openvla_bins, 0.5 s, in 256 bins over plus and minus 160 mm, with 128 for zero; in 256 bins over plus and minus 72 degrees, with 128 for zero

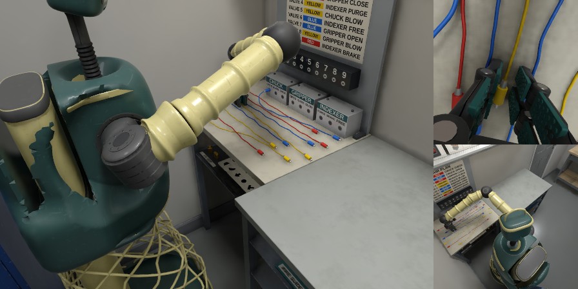R 111 -204 1530, 9 82 56, -90 30 -31, 20. Base. Camera 1585, -9 -83 -56

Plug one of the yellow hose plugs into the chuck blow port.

128 129 129 128 128 128 4 128 128 128
